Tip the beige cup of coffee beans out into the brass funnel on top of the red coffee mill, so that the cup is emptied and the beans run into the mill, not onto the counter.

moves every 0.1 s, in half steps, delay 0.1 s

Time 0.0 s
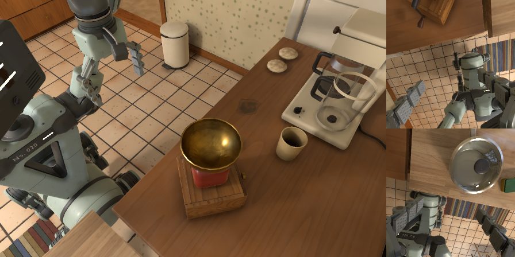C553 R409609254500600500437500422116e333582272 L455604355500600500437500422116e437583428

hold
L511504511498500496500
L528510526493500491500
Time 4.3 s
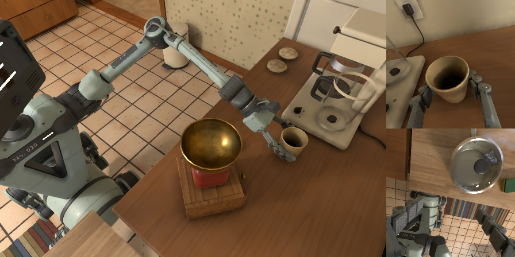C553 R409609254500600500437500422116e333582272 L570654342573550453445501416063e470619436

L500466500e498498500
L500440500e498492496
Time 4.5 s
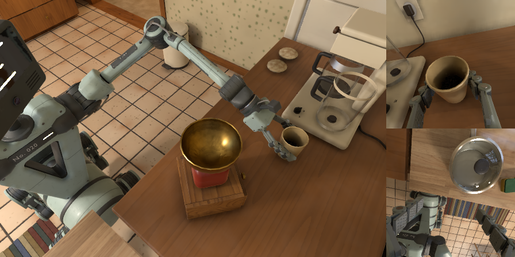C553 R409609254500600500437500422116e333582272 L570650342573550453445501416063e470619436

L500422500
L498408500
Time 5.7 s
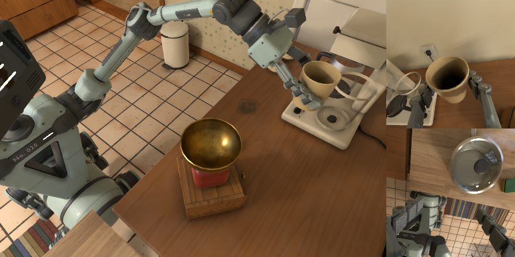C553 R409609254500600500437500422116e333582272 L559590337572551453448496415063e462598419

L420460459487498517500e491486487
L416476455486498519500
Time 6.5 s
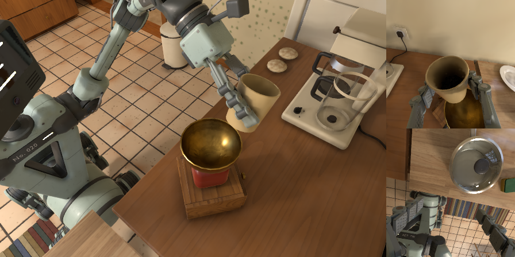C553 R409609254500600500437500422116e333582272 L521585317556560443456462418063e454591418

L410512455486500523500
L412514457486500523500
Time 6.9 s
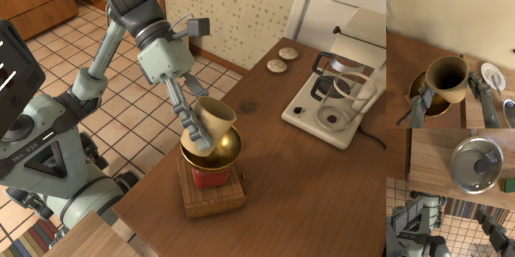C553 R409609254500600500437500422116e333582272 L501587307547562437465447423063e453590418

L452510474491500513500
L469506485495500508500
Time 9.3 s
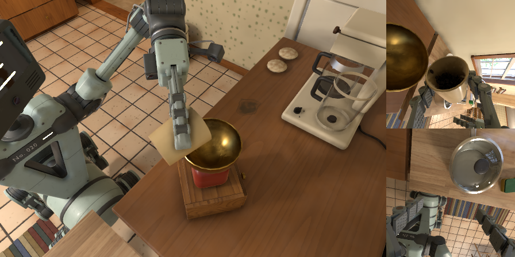C553 R409609254500600500437500422116e333582272 L494587304508542409517410460063e464605429

L509498507478500530500
L511502507478500530500
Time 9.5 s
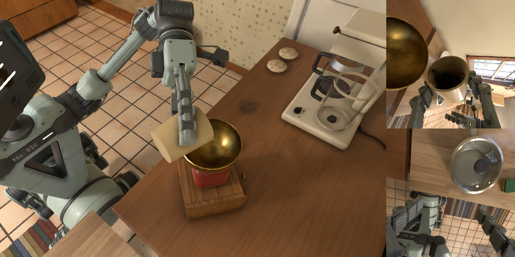C553 R409609254500600500437500422116e333582272 L495586305504535406528409468063e467609431

L509502507478500530500
L509504507478500530500
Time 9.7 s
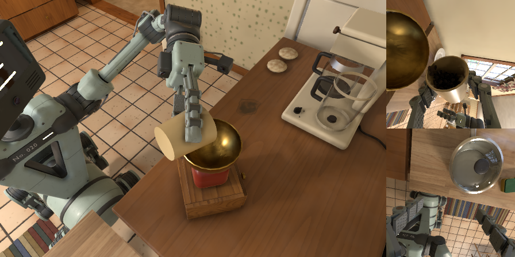C553 R409609254500600500437500422116e333582272 L496587306501527404538411476063e468613433

L511504507478500530500
L511504509480500530500
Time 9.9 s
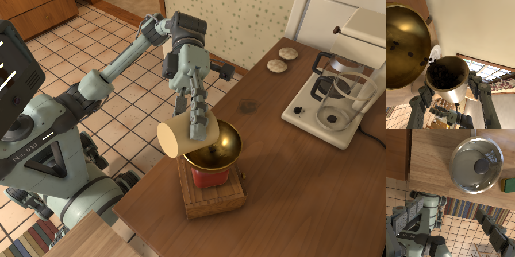C553 R409609254500600500437500422116e333582272 L497587307498518402549414483063e470617436

L513506509480500528500
L511504509478502528500
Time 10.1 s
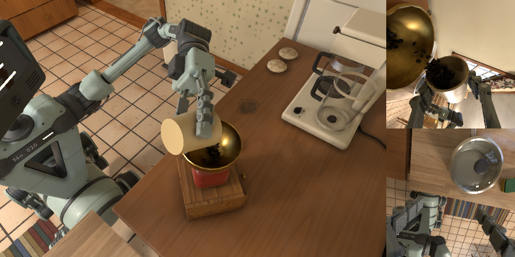C553 R409609254500600500437500422116e333582272 L499588308497511401558419490063e471621438

L511504509478502528500
L511502507484500523500
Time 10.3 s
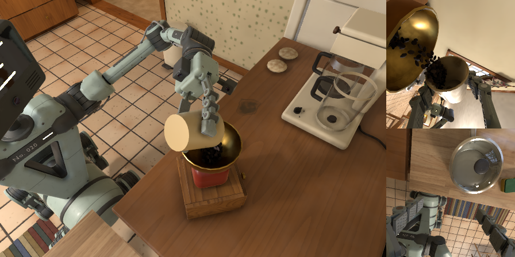C553 R409609254500600500437500422116e333582272 L500588309496502400566425496063e472626439

L508500505489500517500
L504500502495500508500
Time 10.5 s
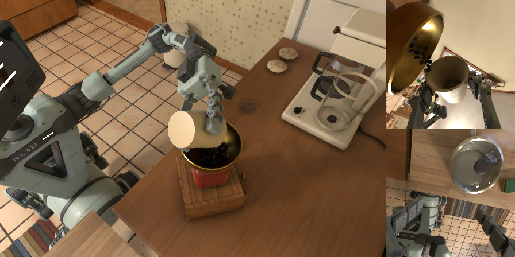C553 R409609254500600500437500422116e333582272 L501588309496497400571430499063e472628440

hold
hold
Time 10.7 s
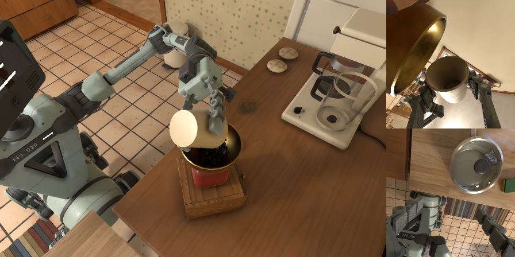C553 R409609254500600500437500422116e333582272 L501589309496496400572431500063e472628440

hold
hold
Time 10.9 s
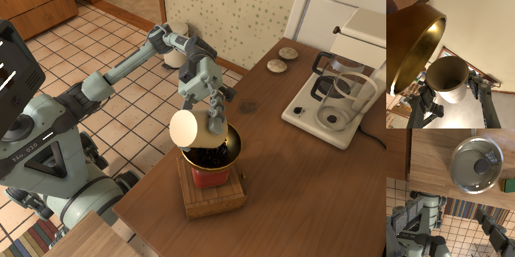C553 R409609254500600500437500422116e333582272 L501589309496496400572430500063e472628440

hold
L496498498505500492500
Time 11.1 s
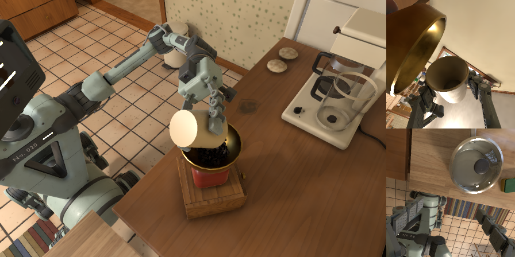C553 R409609254500600500437500422116e333582272 L501589309496496400572430500063e472628440

L492498495513500483500
L489498493518500476500
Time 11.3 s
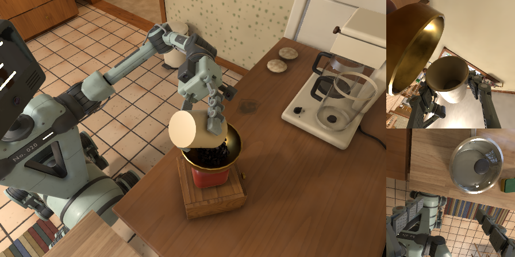C553 R409609254500600500437500422116e333582272 L500588309496501400567426496063e472626440

L487496491520500472500
L487494491522500470500
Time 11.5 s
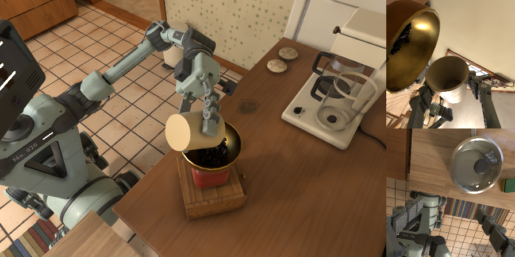C553 R409609254500600500437500422116e333582272 L499588308496509400559420490063e471622438

L485494491522500470500
L487492491522498470500e490466479
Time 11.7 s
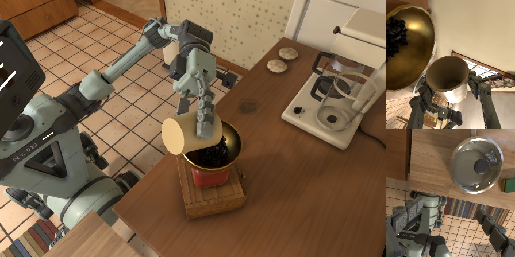C553 R409609254500600500437500422116e333582272 L497587307497518402549415483063e470617436

L489494491522498470500e490468479
L489496493522500470500e486464479
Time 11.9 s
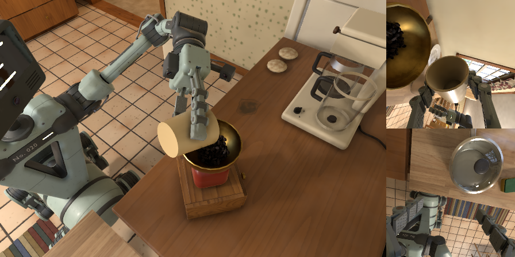C553 R409609254500600500437500422116e333582272 L496587306501527404539411476063e469614433

L492496495520500470500
L502496500519500468500
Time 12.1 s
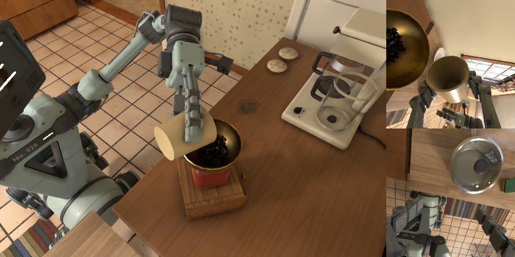C553 R409609254500600500437500422116e333582272 L495587305504534406529410469063e467610431

L515496507521500468500
L525496512522500470500
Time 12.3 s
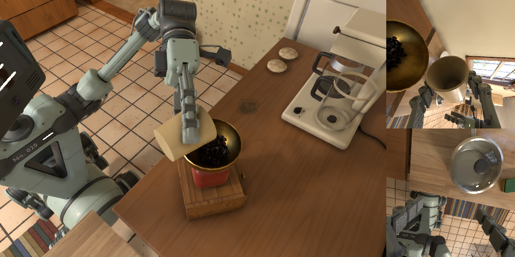C553 R409609254500600500437500422116e333582272 L497586306509541409517410461063e466606429

L531494515520500470500
L546494522519500468500
